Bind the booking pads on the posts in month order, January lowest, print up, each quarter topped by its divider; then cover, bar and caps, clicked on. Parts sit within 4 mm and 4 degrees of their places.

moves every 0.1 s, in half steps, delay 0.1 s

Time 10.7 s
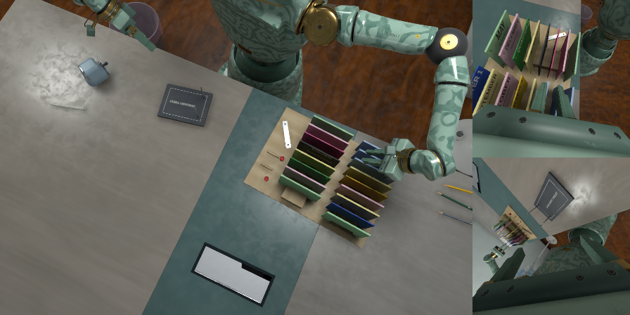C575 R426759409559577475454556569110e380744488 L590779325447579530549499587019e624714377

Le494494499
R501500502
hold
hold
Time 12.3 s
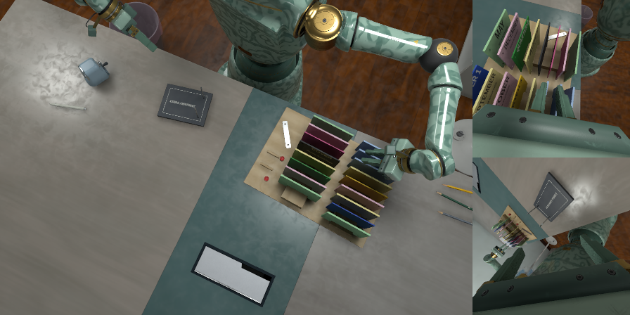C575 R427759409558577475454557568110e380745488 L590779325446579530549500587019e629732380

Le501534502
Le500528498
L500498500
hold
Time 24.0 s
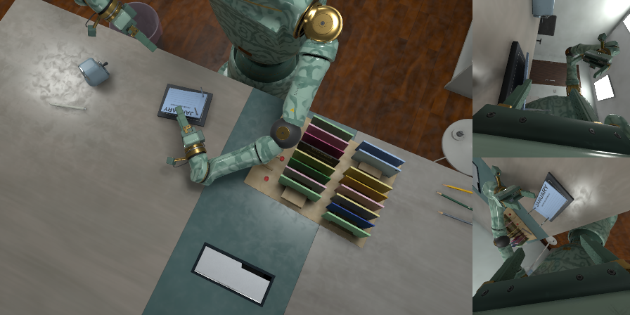C575 R427759409558577475454557568110e380745488 L448789368461495592512401499075e537767337

L523510516
L508526508
L503534505
L501524504
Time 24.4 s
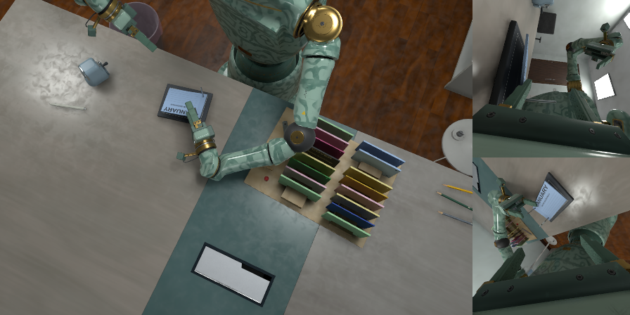C575 R427759409558577475454557568110e380745488 L453793371461494592512401499075e539769338

hold
hold
hold
L498486473
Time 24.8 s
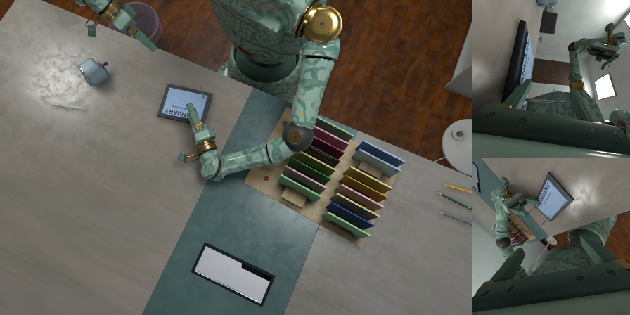C575 R427759409558577475454557568110e380745488 L453795371461494592512401499075e539770338

L499470444498500501500
L523462436489502502500
L557460441481504504500
L584464458474506506500
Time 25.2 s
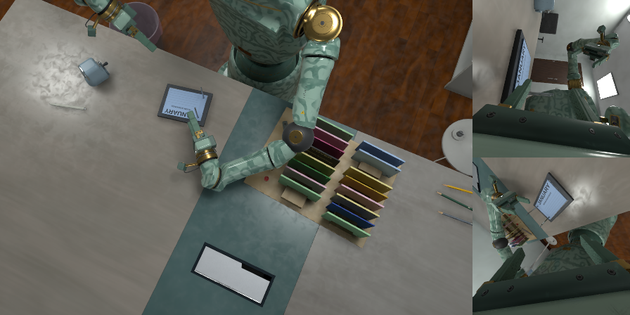C575 R426759409558577475454557568110e380745488 L458788359462501593513401506075e542763334

L601468472470508507500
L607472482468508505500e599440482
L609474482466508504460e601438491
L611476483466510506460e598446501
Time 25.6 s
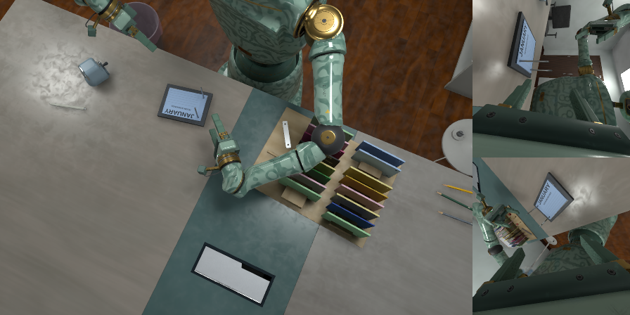C575 R427759409558577475454557568110e380745488 L480782354466521592518406529055e563750330

L609478482468510507464e596454510
L609478482470508507500e596458520
L609480482469508509500
L609484480467508509500
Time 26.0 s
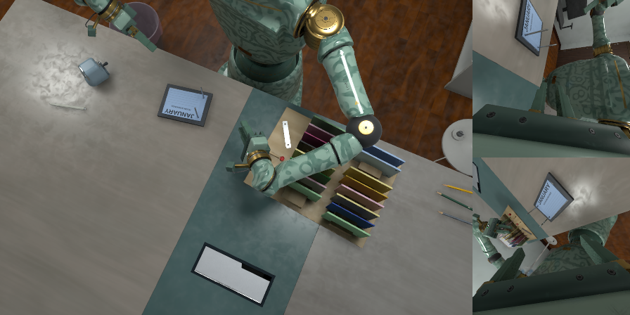C575 R427759409558577475454557568110e380745488 L504777350468541586526417549019e585741335

L607488480467506509500
L610488479469506511500
L609490480469506511500
L610492479468506513500
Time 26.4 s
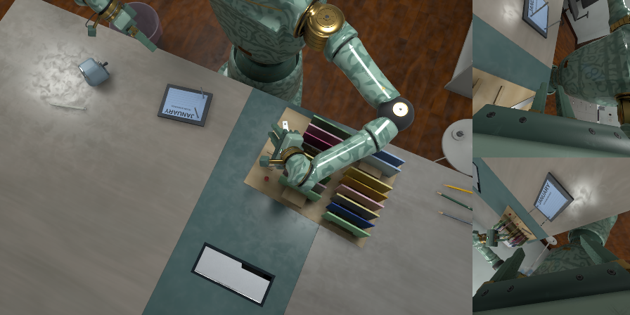C575 R427759409558577475454557568110e380745488 L526775345467558575533433567019e604737345

L610494479470504514500
L610498479470504514500
L610498479470504515500
L608498478470504515500e555508572
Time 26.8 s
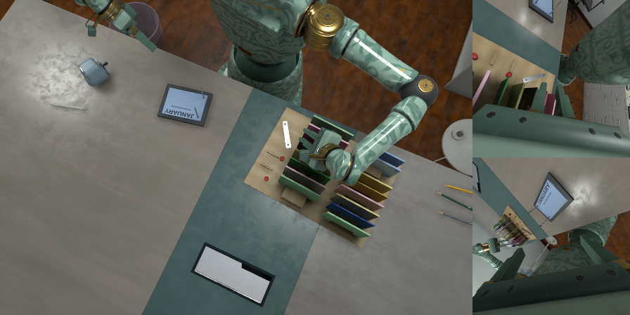C575 R427759409558577475454557568110e380745488 L550774340461569561541454579019e619736361

L608500478470504514500
L610500479470504514500
L608498478470504514500
L610502477470504515500
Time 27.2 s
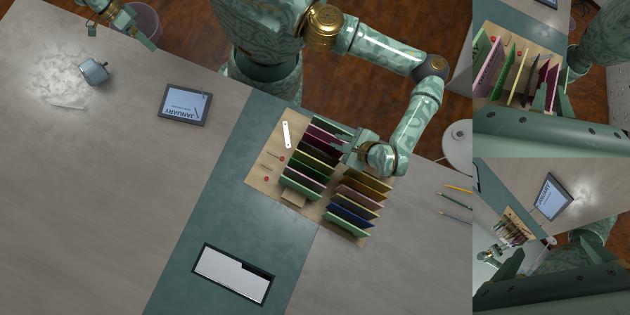C575 R427759409558577475454557568110e380745488 L576774334452577543547481586019e627737376

L606508478470504515500e519498550
L587522481475504511500e512504536
L565534486482502508500e507504522
L537532492e503504513
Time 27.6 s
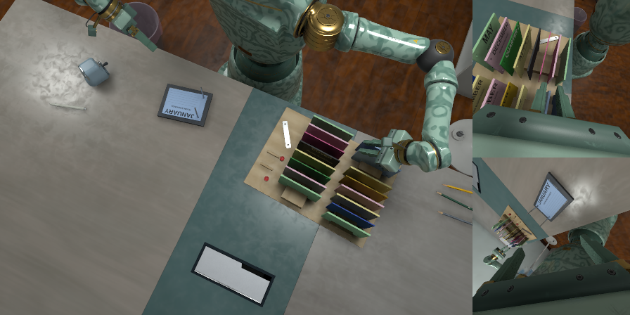C575 R427759409558577475454557568110e380745488 L591779331447578532550499587019e631737385

L515522499496500501500
L502512500
hold
hold
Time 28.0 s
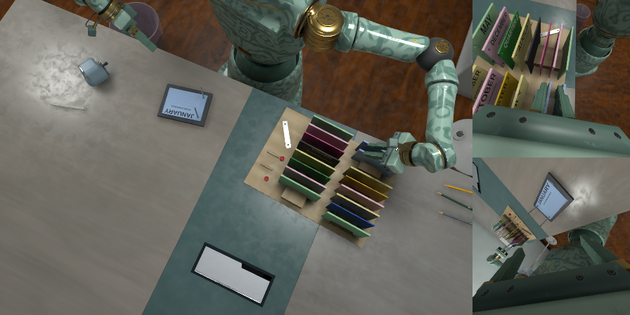C575 R427759409558577475454557568110e380745488 L593782331446579530550500587019e631738386

hold
L500528500
L500554500498500500500
L500552500
L500536500
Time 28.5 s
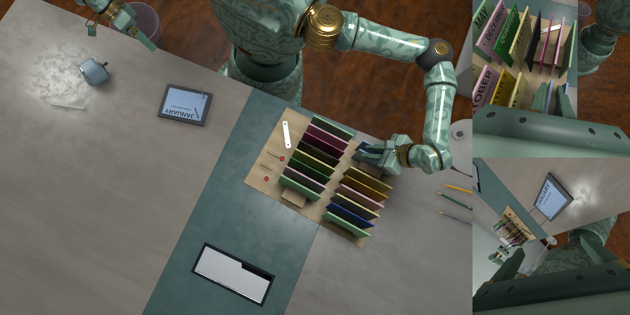C575 R427759409558577475454557568110e380745488 L593789330446579530550501587019e631739386

L500520500
L500510500
hold
hold
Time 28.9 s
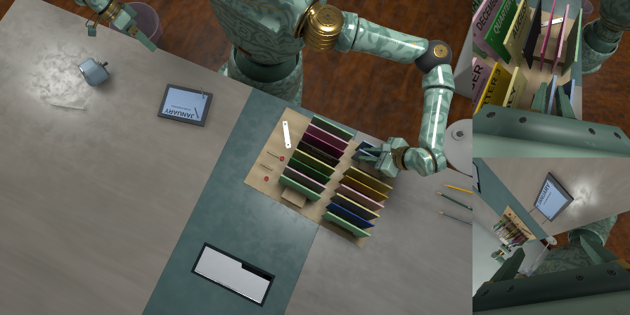C575 R427759409558577475454557568110e380745488 L593793330446579530550501587019e631740385

L501500502500500500481
hold
hold
L500498500
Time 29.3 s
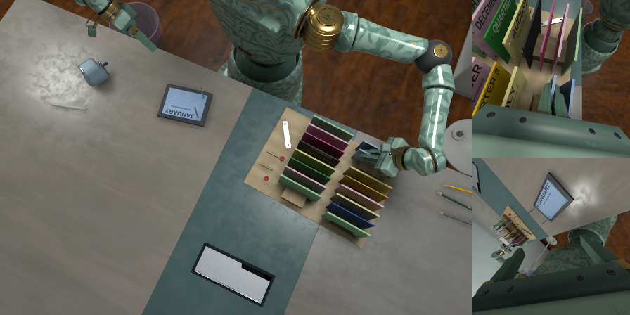C575 R427759409558577475454557568110e380745488 L593793330446579530550501587004e631740385

hold
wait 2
L500468500e501502504
L500436500
L500410500
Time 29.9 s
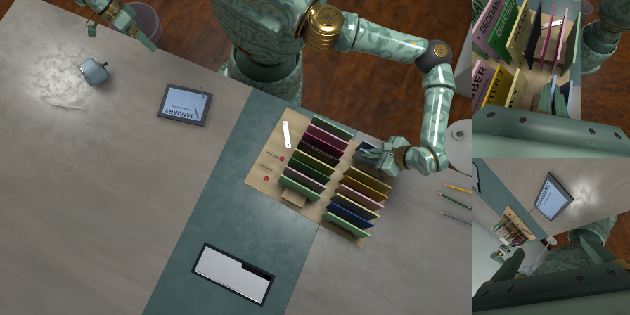C575 R427759409558577475454557568110e380745488 L593787330446579529549501587004e631739386

L498398501
L482398506504502499500e497478487
L462408512511500496500e494486480
L433434521518498494500e492496473
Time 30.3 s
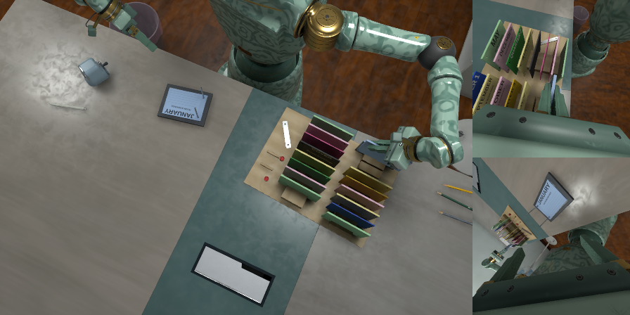C575 R427759409558577475454557568110e380745488 L589766331448579532550498587004e630734384

L411464530524498493500e488506464
L398486533529498492500e485514459
L396498533529498492500
L395506535529498492500
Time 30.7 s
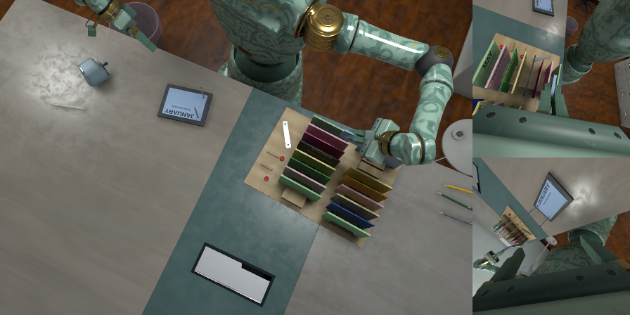C575 R427759409558577475454557568110e380745487 L569761338453575546548478585004e627736376

L395508535529498492500
L396510533529496492500
L396510533529496492500
L396510533527496492500
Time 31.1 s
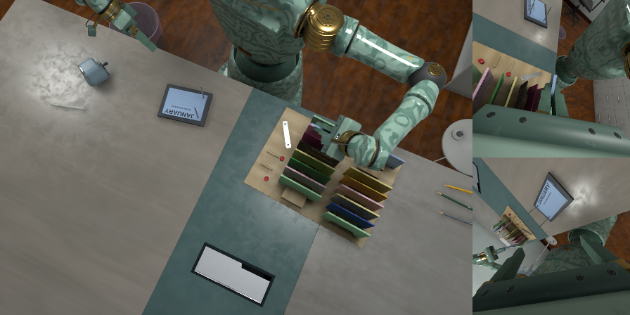C575 R427759409558577475454557568110e380745487 L547763345457567561544457579004e621736364

L393510535527496492500
L395510535529496492500
L396510533529496492500e441498437
L396512533529496492500
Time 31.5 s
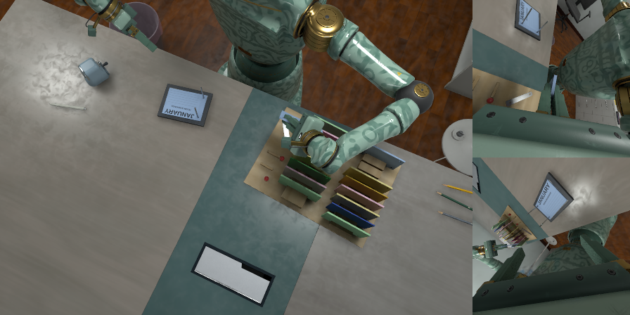C575 R427759409558577475454557568110e380745488 L524766353460556573539439569004e609736350

L396510531527496492500
L394510533529496490500
L394510533529496490500
L394510533527494492500e412516457
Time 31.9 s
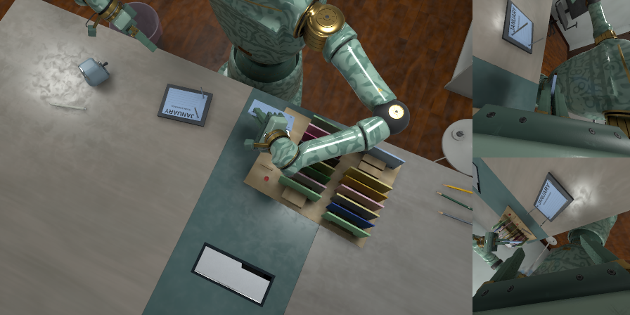C575 R427759409558577475454557568110e380745488 L502768359463542583533423555004e591739337

L394508531527494492500e410518462
L394508531527496492500e404524469
L394510531529496490500e401530477
L396510531527494490500
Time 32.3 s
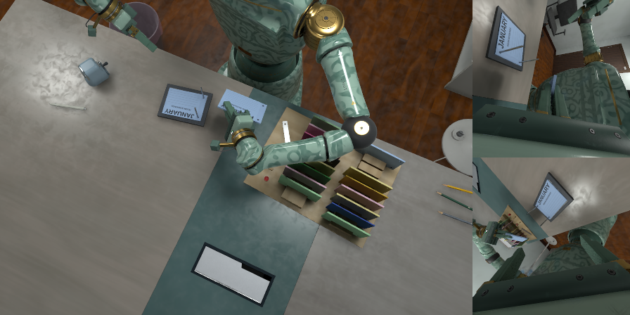C575 R427759409558577475454557568110e380745488 L479769366464528589527412538004e570743330

L396510531527494490500
L396510531527496492500
L399510530527496492500
L403510527525494491500
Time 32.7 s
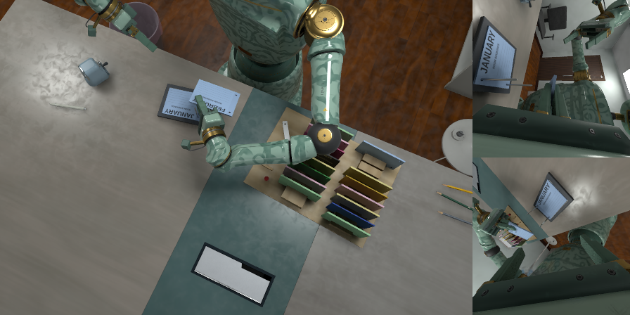C575 R427759409558577475454557568110e380745488 L458771372464512592520404521004e549752330

L408514526525494491500e411532522
L416518524522496493500
L428522520518496494500
L443526517514496495500
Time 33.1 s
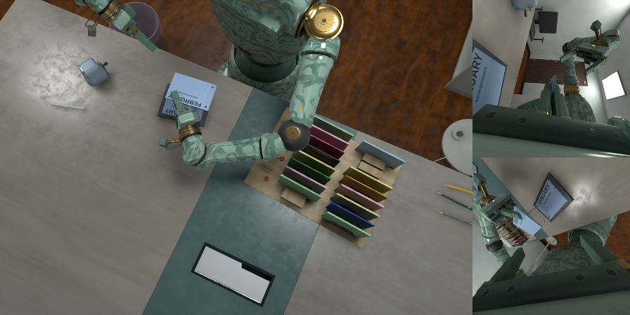C575 R427759409558577475454557568110e380745488 L440775377462499593515401505004e531759336

L458528513511498496500
L476524507507498497500
L487518503
L495510503
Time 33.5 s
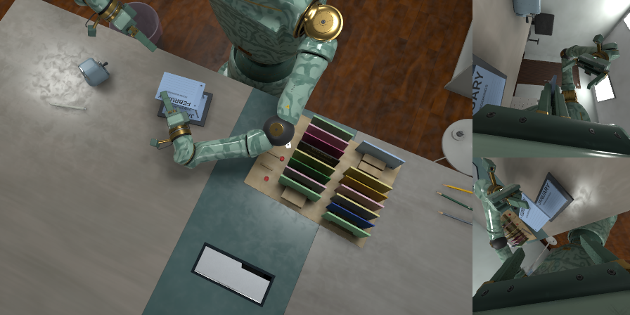C575 R427759409558577475454557568110e380745488 L434779379461495592513401500004e524763340

L500506502
hold
hold
hold
L499502504502500499500
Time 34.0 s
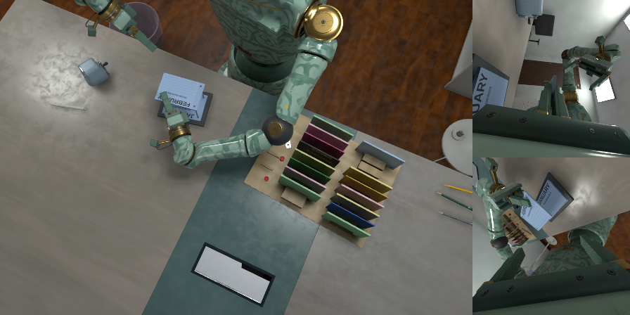C575 R427759409558577475454557568110e380745488 L433780379461495592513401500004e524763341

L501504506
L501508504
L501510502
L501514502
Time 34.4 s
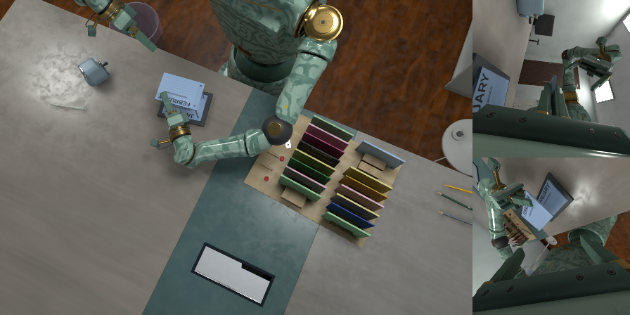C575 R427759409558577475454557568110e380745488 L433782379461494592512401499004e523765341

L500516502
L500514500
L500510500
L502506500
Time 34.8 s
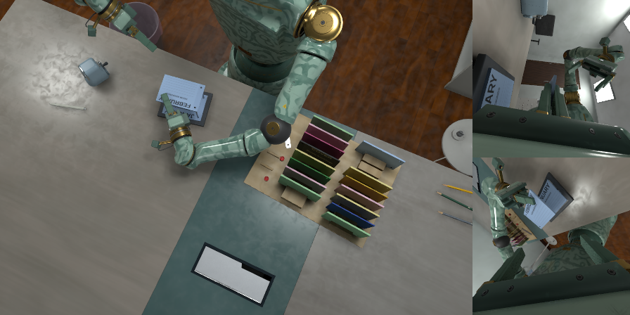C575 R427759409558577475454557568110e380745488 L433785379461494592512401499004e522766343

L502504500
hold
hold
hold
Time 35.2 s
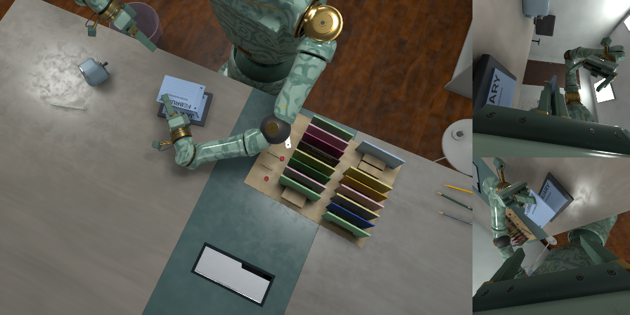C575 R427759409558577475454557568110e380745488 L433786379461494592512401499004e522767343

L500518502
L500538502
L501544502
L502536500500500500540
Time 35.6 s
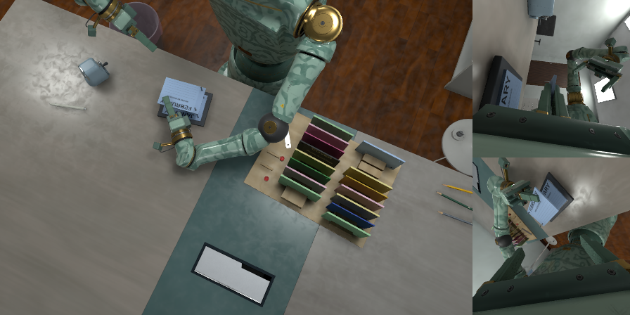C575 R427759409558577475454557568110e380745488 L433793379461494592512401499004e520770345

L501522502500500500540
L500506500500500500540
L500498500500500500522
hold
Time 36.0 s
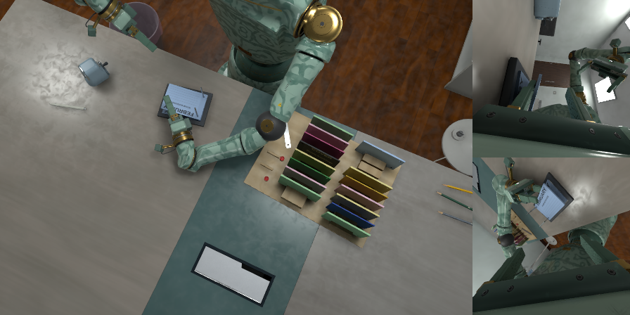C575 R427759409558577475454557568110e380745488 L433795379461494592512401498067e519771347

hold
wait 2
L499504469497490497500
L501506434493482496500
L521500421488480499500
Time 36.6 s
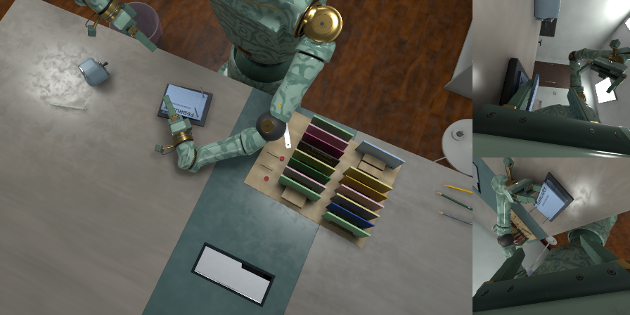C575 R426759409558577475454557568110e380745488 L433796375457496590511401501067e521770345

L546490427482484500500
L576480448475494500500e593454444
L597470471473504502500
L604466485472510504500
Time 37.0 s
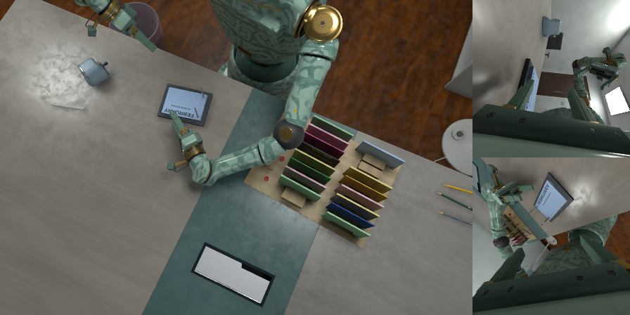C575 R427759409558577475454557568110e380745488 L445793361449509586510402516067e541762334

L608466488472512504460
L608466486472512504460
L608466486472512504460
L610468487472512504485
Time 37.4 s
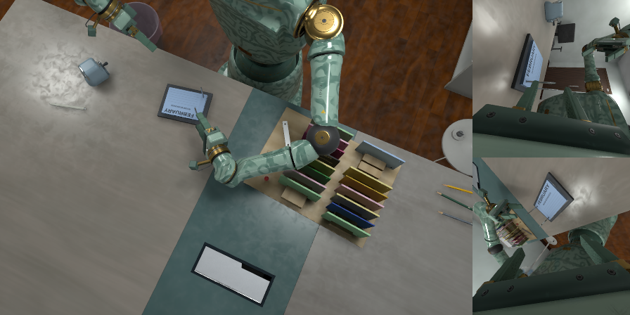C575 R427759409558577475454557568110e380745488 L468786358454525585515408536027e562751330

L610470487472512504500
L608472486472510504500e592450518
L608474486472510504500
L610478485472510506500
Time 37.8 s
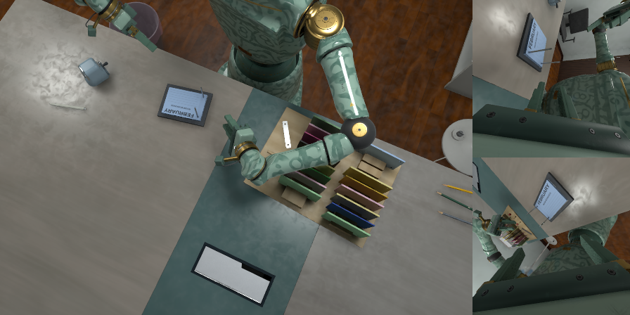C575 R427759409558577475454557568110e380745488 L491780355458542581520418553019e584741334

L610482485472510506500
L613484483471510508500
L613486483473510508500
L613490483473508508500
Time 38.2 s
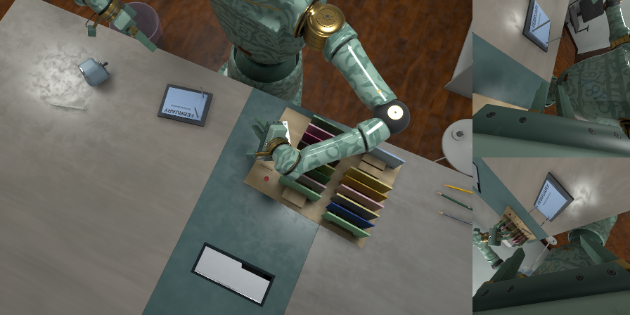C575 R427759409558577475454557568110e380745488 L514777352459556572528432568019e603737345

L611494483473508508500
L611496483473508510500
L611498483475508511500
L613500483475508511500e554508574
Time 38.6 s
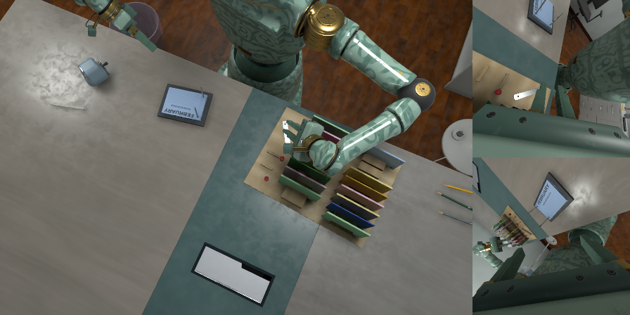C575 R427759409558577475454557568110e380745488 L538776348457566562536450579019e619737361

L611498481475508511500e548512577
L611498481475506511500e538510573
L613498481475506509500
L613498481473508510500
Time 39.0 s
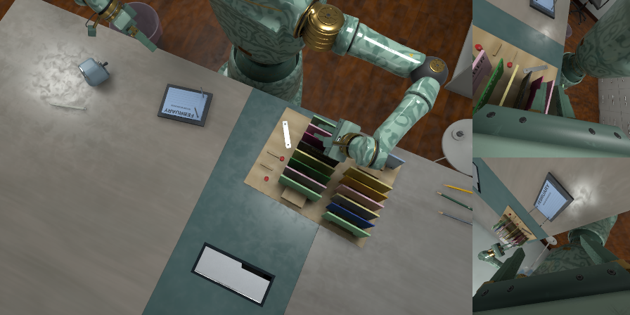C575 R427759409558577475454557568110e380745488 L561775344453573550542469585019e628739378

L611500481473508510500
L611502481475506511500
L607508482475506509500e510488544
L590522486480506508500e507498532
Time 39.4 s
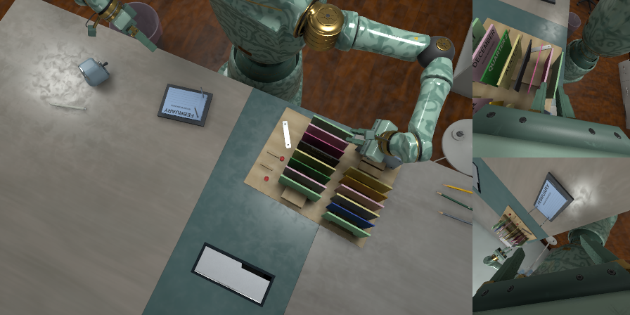C575 R427759409558577475454557568110e380745488 L585776340449577537548490587019e632736390

L570532490484504507500
L541532493491502502500
L515524497
L500512500
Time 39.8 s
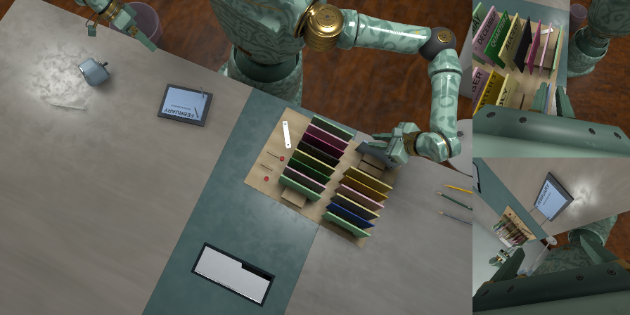C575 R427759409558577475454557568110e380745488 L597782338446579531550500587019e632736393

hold
hold
hold
L500522500500500502500
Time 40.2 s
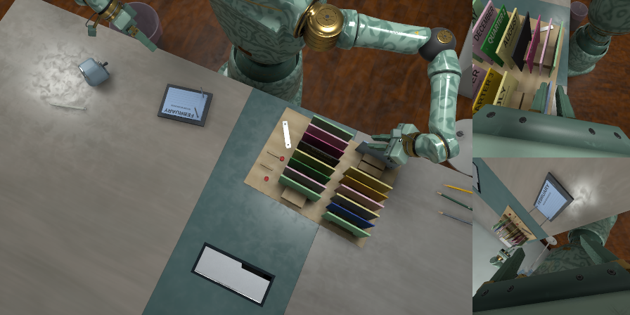C575 R427759409558577475454557568110e380745488 L597783337447579531550500587019e632736393

L500542500
L500542500
L500534500e500516502
L500522500
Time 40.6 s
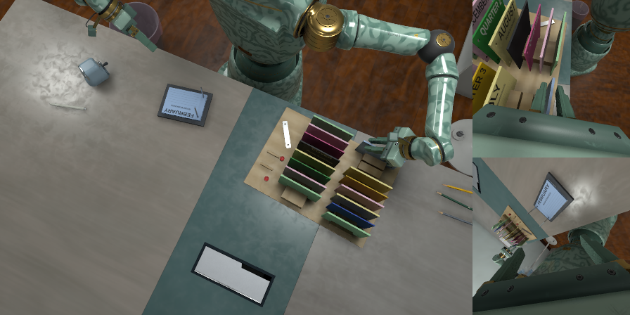C575 R427759409558577475454557568110e380745488 L597791337446578531550500587019e632739392

L502510500
L502504500
hold
hold
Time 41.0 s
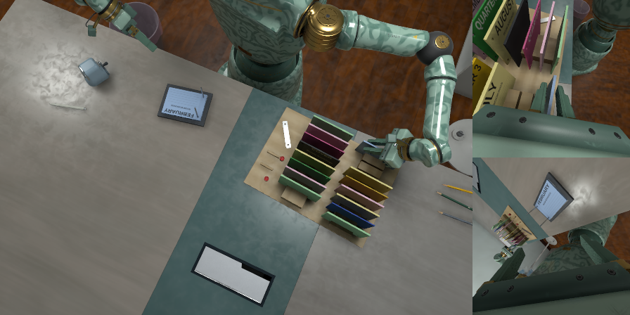C575 R427759409558577475454557568110e380745488 L597793337446578531550500587019e632740392

L500498500498500500481
hold
hold
hold
hold
